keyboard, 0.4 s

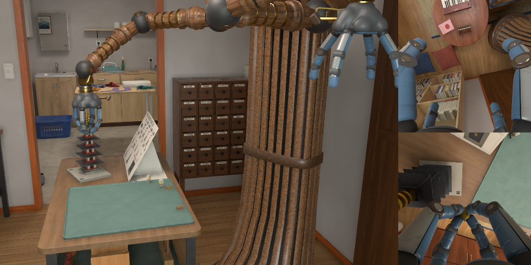R -517 458 1799, -1 100 0, -12 0 -99, 16, tips 0 -17 178, 17 0 178, 0 18 178, -18 0 178. L 393 114 1006, 0 100 0, -72 0 70, 195, tips 0 110 179, 110 0 179, 0 -110 179, -110 0 179. Base. Camera 721, 0 25 97, 100 -1 0

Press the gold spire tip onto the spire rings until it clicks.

R> a17 r73 w60 x15
